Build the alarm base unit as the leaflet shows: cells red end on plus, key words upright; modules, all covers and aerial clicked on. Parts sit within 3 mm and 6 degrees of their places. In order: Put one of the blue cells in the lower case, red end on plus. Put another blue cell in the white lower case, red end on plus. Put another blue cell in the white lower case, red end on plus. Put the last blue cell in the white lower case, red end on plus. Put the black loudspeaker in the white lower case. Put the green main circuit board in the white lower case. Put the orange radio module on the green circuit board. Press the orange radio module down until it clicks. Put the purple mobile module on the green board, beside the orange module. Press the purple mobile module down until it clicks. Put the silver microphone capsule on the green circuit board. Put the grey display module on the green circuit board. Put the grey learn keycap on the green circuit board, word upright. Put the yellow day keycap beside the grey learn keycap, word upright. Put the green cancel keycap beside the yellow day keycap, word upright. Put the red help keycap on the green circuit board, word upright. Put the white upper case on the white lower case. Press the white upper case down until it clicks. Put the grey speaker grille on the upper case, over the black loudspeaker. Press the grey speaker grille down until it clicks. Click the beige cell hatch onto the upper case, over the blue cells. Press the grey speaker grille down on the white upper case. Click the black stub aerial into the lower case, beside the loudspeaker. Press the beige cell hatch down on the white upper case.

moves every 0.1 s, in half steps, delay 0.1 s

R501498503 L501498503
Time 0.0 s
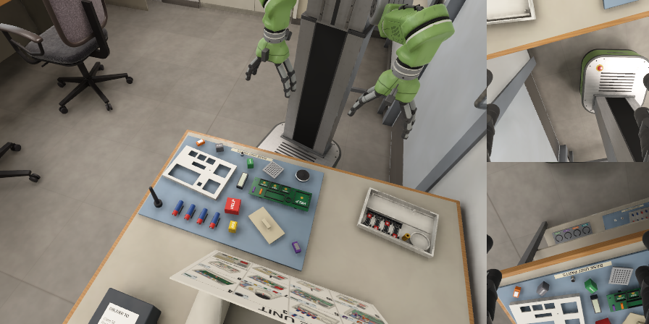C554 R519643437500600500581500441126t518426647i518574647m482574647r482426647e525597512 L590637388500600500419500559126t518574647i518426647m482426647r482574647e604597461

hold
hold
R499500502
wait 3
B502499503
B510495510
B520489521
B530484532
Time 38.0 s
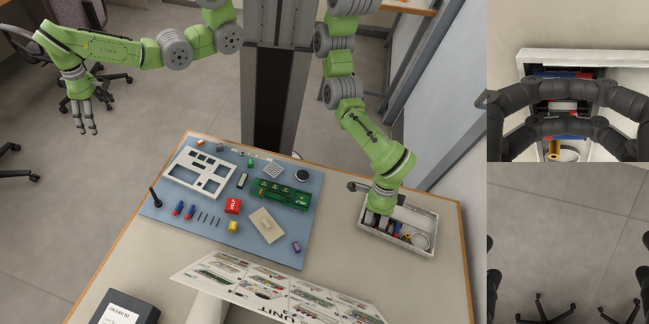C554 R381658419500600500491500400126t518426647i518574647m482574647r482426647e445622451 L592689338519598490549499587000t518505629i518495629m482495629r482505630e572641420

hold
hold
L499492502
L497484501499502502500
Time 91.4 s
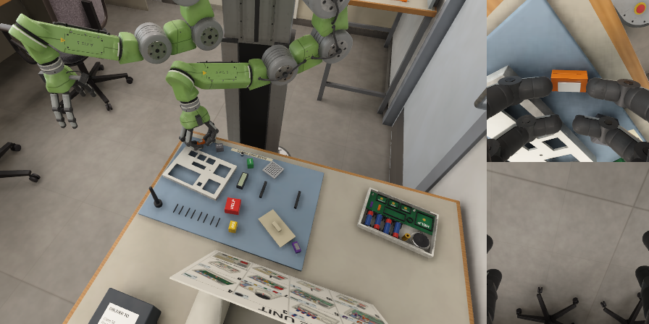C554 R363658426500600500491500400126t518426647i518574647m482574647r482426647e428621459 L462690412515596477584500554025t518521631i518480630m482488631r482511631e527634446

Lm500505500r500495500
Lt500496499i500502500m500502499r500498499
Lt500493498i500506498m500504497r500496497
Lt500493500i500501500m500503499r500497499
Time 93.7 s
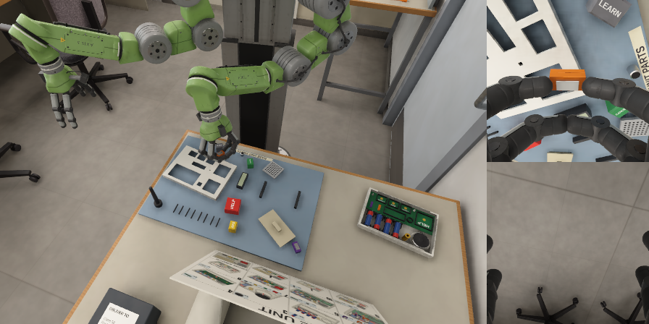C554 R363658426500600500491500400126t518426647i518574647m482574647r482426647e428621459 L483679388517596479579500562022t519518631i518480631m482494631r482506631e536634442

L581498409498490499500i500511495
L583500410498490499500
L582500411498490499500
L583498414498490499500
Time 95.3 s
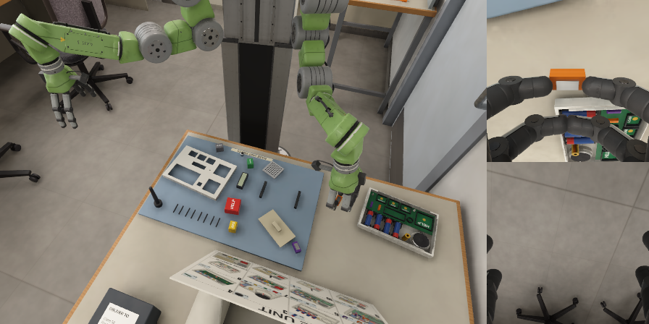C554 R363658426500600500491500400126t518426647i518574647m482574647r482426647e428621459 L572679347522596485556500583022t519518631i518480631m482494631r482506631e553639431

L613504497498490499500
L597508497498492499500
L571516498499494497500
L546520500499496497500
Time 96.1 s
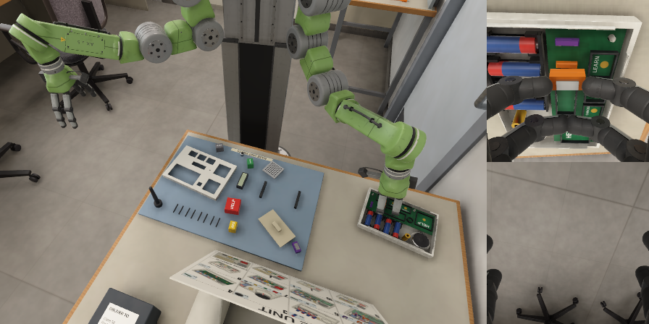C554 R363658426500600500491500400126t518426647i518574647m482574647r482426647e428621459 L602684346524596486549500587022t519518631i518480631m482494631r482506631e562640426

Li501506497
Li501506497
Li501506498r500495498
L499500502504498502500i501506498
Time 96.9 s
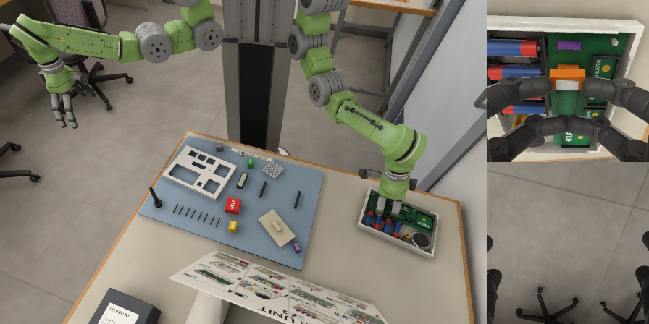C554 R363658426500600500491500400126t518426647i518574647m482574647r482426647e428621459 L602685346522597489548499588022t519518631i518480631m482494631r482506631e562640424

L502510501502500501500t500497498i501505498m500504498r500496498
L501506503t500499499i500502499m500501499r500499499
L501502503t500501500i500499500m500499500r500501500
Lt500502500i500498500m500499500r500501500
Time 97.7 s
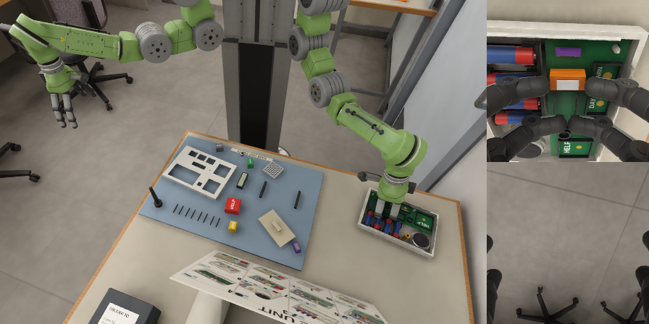C554 R363658426500600500491500400126t518426647i518574647m482574647r482426647e428621459 L602688346521597491547498588028t519521631i518477631m482491631r482509631e563640423

Lt500501500i500498500
Lt500498499i500502500
L501498503i500504500m500499500
L501496503t500499500i500504500
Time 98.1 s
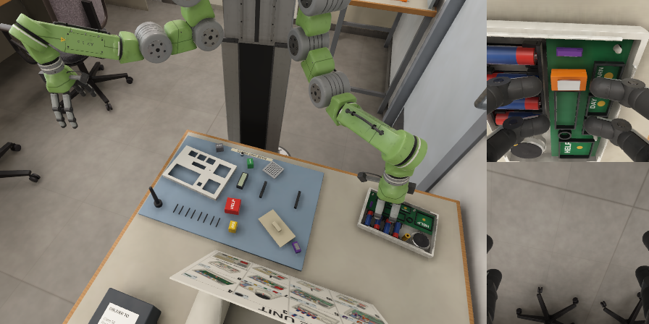C554 R363658426500600500491500400126t518426647i518574647m482574647r482426647e428621459 L602688346521597491547498588036t519524631i518472631m482477630r482523630e563640423

L501494503i500503500
Li500501500m500501500r500499500
L502496501501500503500t500496500i500505500m500505500r500495500
L502496501502500505500i500505500
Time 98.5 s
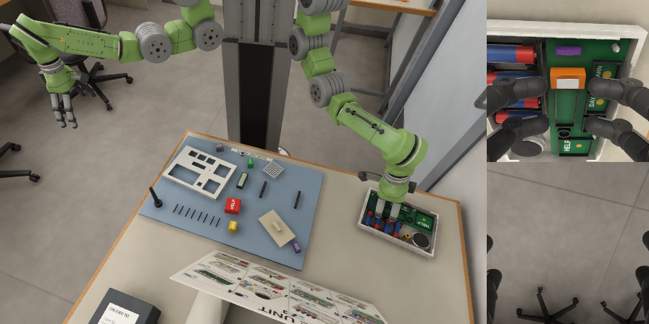C554 R363658426500600500491500400126t518426647i518574647m482574647r482426647e428621459 L602687347521597491547498588031t519523631i518476631m482477630r482523630e563640423

L502498501504500511500t500496500i500505500m500505500r500495500
L502500501505502513500t500497500i500505500m500505500r500495500
L502498501504502515500i500505500m500505500r500495500
L502498501506502516500t500497500i500505500m500505500r500495500
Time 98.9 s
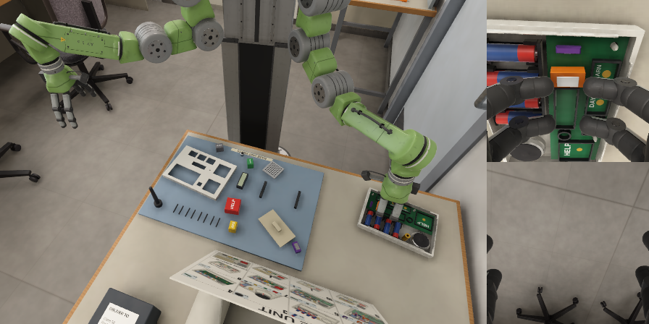C554 R363658426500600500491500400126t518426647i518574647m482574647r482426647e428621459 L602687346514599494547498588021t519519631i518482631m482483630r482518630e565638421

L504498502507502514500t500497500i500505500m500505500r500495500
L502500501507502514500t500496500i500505500m500505500r500495500
L501506503503500512500t500496500i500505500m500505500r500495500
L501510503501500507500t500496500i500505500m500505500r500495500
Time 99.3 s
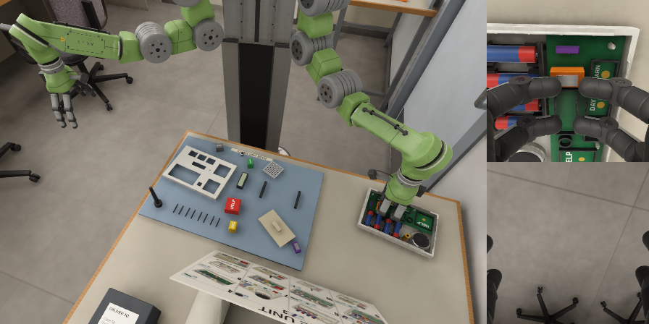C554 R363658426500600500491500400126t518426647i518574647m482574647r482426647e428621459 L602687346503600499549499587011t519515631i518488631m482489630r482512630e568634417

L501516503501500503500t500496500i500505500m500505500r500495500
L501522503t500500499i500505500m500505500r500495500
L499526502t500499499i500501500m500501499r500499499
L499530502t500496498i500503499m500505497r500495497
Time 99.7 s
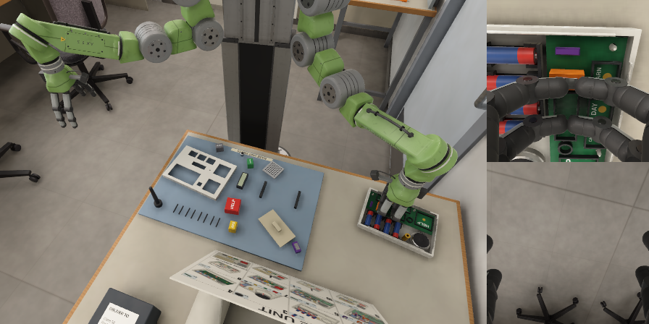C554 R363658427500600500491500400126t518426647i518574647m482574647r482426647e428620459 L602688346500600499549501587003t519513631i518493629m482493631r482507631e569634416

L501528503
hold
Lm500504497
hold
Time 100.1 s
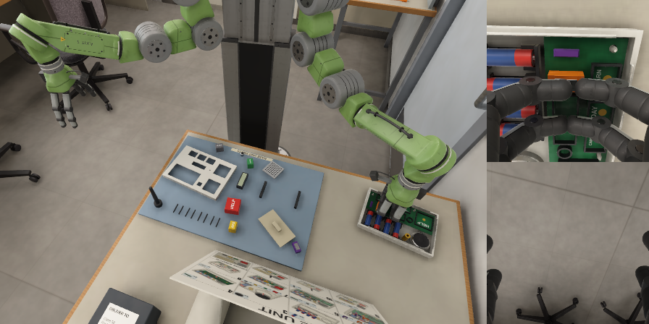C554 R363658427500600500491500400126t518426647i518574647m482574647r482426647e428621459 L602689347500600500549501587001t519512628i518495626m482494630r482506630e570634416

hold
L500518500
L500510500
L500494500500500500500
L500472500
L493452497499498497500t500497499i500501500m500505497r500495497
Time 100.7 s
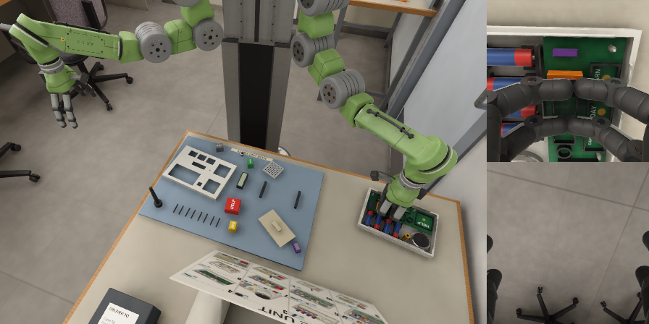C554 R363658426500600500491500400126t518426647i518574647m482574647r482426647e428621459 L602689347499600500549500587000t519511630i518496627m482494630r482506630e570634416

L480442496499494497500t500497499i500503499m500506497r500494497e493480495
L459452489499486497500t500500499i500499500m500503498r500498498e485486495
L438468477498478495500t500507501i500490502m500493500r500507500
L416488468498470495500t500514502i500482503m500484501r500516501
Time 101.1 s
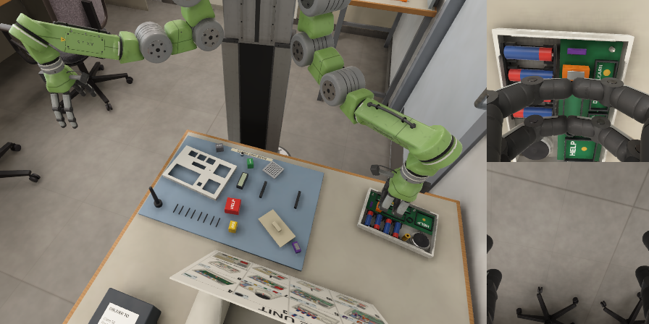C554 R363658426500600500491500400126t518426647i518574647m482574647r482426647e428620459 L597679345501600499544500590000t519509629i518496628m482494630r482506630e568630415

L399500461498464495500t500514502i500482502m500482501r500517501
L390506457499462493500
L390506457497462492500m500494500
L389506458497462492500
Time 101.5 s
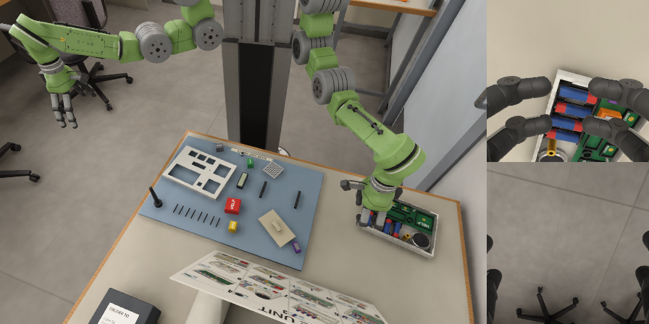C554 R363658426500600500491500400126t518426647i518574647m482574647r482426647e428620459 L577678336507600499520499598030t519524631i518478631m482477631r482522631e559628412

L389504458499462493500t500500499
L392506457499462493500
L398508460499462493500
L412510466500468496500
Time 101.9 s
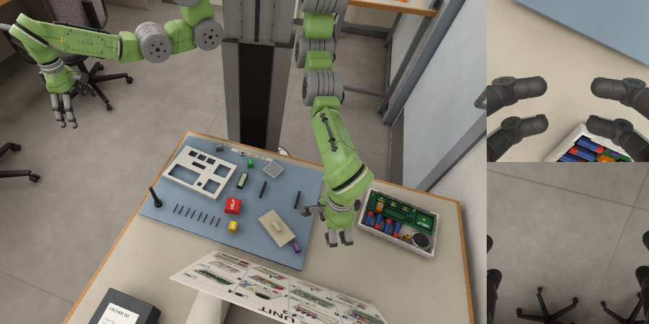C554 R363658426500600500491500400126t518426647i518574647m482574647r482426647e428620459 L553679327514599502491500600033t519525630i518476630m482476631r482524631e549622403

L431510472499476497500
L457510484499484497500
L481508494
L496506500
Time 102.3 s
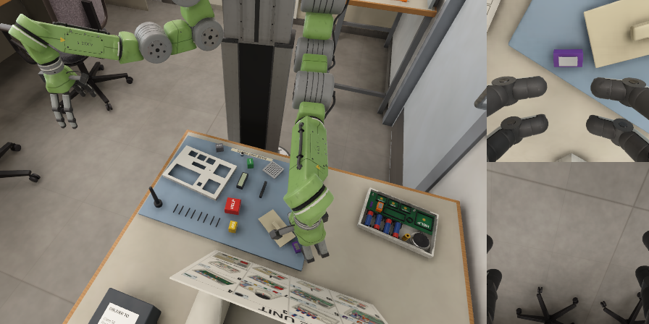C554 R363658426500600500491500400126t518426647i518574647m482574647r482426647e428620459 L537682321517598505472500596033t519525630i518476630m482476631r482524631e541617393

hold
hold
hold
L502506501
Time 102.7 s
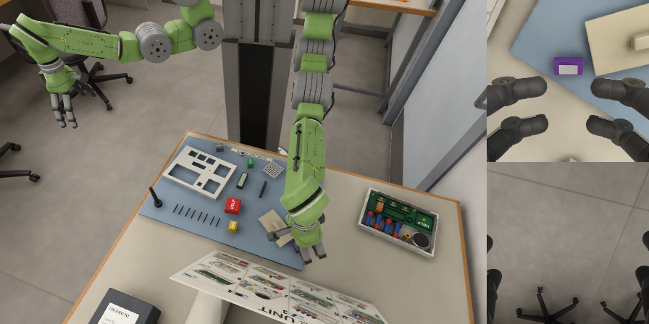C554 R363658426500600500491500400126t518426647i518574647m482574647r482426647e428620459 L536683320517598505472500596033t519525630i518476630m482476631r482524631e540617393

L504514502
L504524502
L503530503r500499500
L503524503t500497500i500504499m500504499r500496499
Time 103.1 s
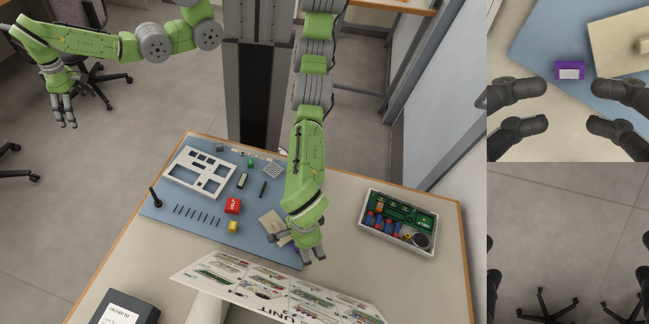C554 R363658426500600500491500400126t518426647i518574647m482574647r482426647e428620459 L536686320517598505472500596033t519525630i518476630m482476631r482524631e540618393

L502516501t500498500i500502500m500502500r500498500
L502508501t500498500i500503499m500503499r500497499
Li500500501m500500501r500501500
Lr500501500
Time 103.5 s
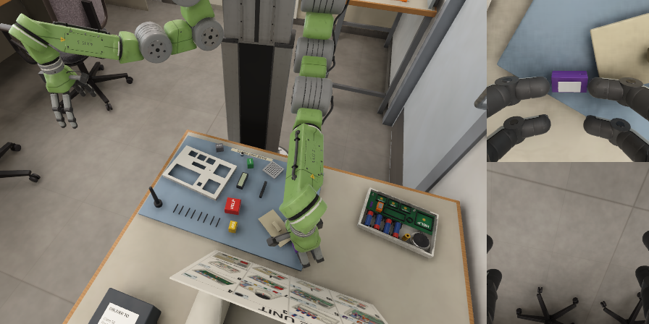C554 R363658426500600500491500400126t518426647i518574647m482574647r482426647e428620459 L536690320517598505472500596029t519523630i518478630m482478630r482522630e540620393

L501498503t500498500i500502500m500502500r500498500
Lt500496500i500505500m500505500r500495500
Lt500495501i500505500m500505500
Lt500496500i500505500m500505500r500495500
Lt500502500i500500499m500505500r500495501
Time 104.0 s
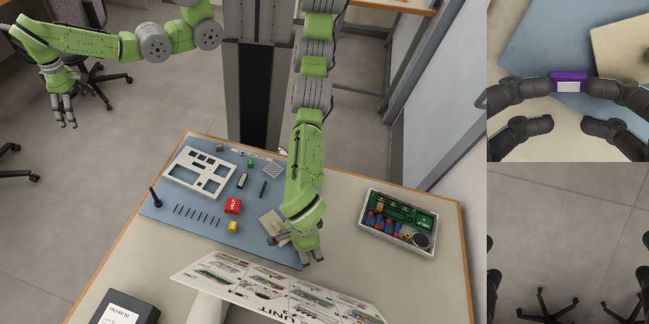C554 R363658426500600500491500400126t518426647i518574647m482574647r482426647e428620459 L536690320517598505472500596023t519520631i518480631m482482631r482518630e541620393

Li500500499m500505500r500495500
Lm500505500r500495500
Lm500505500r500495500
Lm500505500r500495500
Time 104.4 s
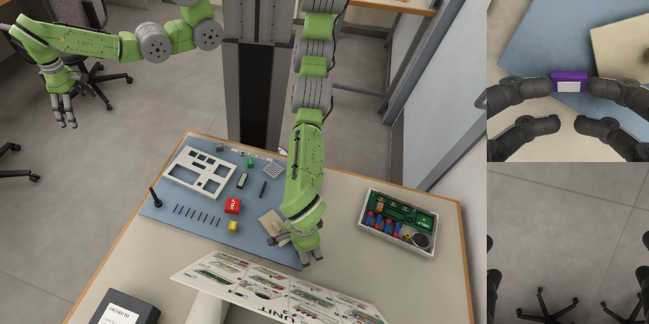C554 R363658426500600500491500400126t518426647i518574647m482574647r482426647e428620459 L536690320517598505472500596025t519522631i518481630m482487631r482513631e541620393

Lm500505500r500495500
Lm500505500r500495500
Lt500496499i500502500m500502499r500498499
Lt500493498i500506498m500504497r500496497
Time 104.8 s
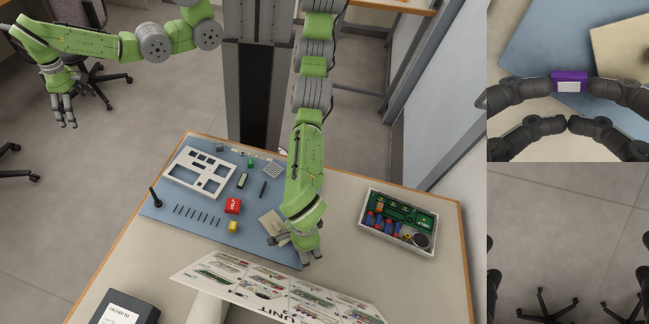C554 R363658426500600500491500400126t518426647i518574647m482574647r482426647e428620459 L536690320517598505472500596025t519522631i518481630m482493631r482507631e541620393

Lt500493498i500506498m500505496r500496496
Lr500496497
Li500508497r500495498
Li500509496m500505497r500495497
Lt500494497i500510496m500506497r500494497
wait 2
L507496505500502500500
L518488510500504500500
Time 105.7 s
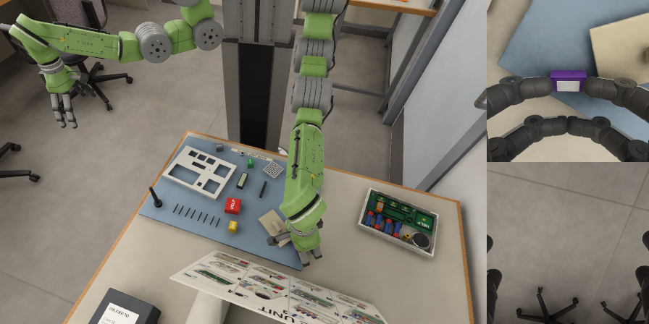C554 R363658426500600500491500400126t518426647i518574647m482574647r482426647e428620459 L536690320517599505472500596022t519519631i518481631m482494630r482506629e541620393

L536476518500512500500
L557468529500522500500
L581464540500530500500
L595462548500534500500
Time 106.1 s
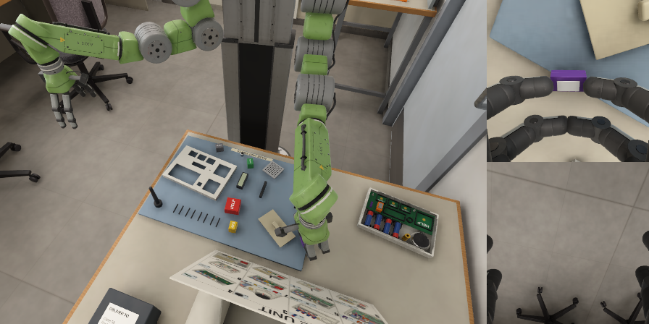C554 R363658426500600500491500400126t518426647i518574647m482574647r482426647e428620459 L543686324517599503481500598022t519519631i518481631m482494630r482506629e544622399

L602466551501538498500
L606474553503540499500
L608488551503540499500
L608502551503540499500
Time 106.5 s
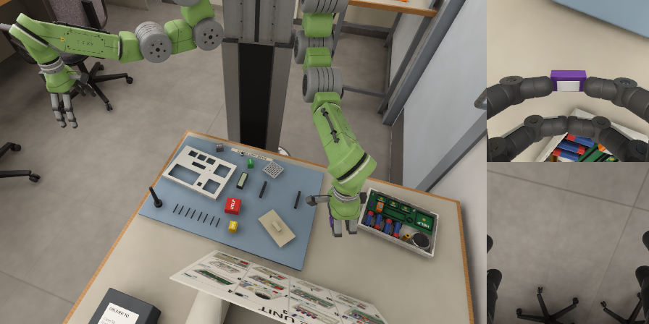C554 R363658426500600500491500400126t518426647i518574647m482574647r482426647e428620459 L565678334517599498509501600022t519519631i518481631m482494630r482506629e553626412

L606512553501540498500e530534546
Re498502499 L602518551501538498500e526538542
L584522543501530498500
L563522532501524498500
